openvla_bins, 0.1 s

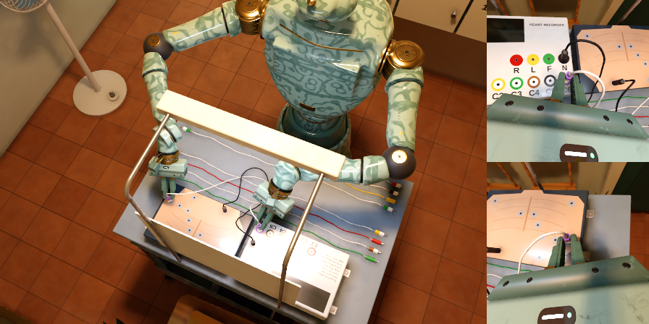R -238 105 1451, -4 92 40, -99 -9 9, 12. L 54 186 1375, -37 79 49, -76 -56 33, 12. Base. Camera 1429, -5 -42 -91

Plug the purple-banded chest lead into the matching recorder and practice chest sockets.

128 129 130 128 128 128 1 128 129 130 128 128 128 1 128 128 128
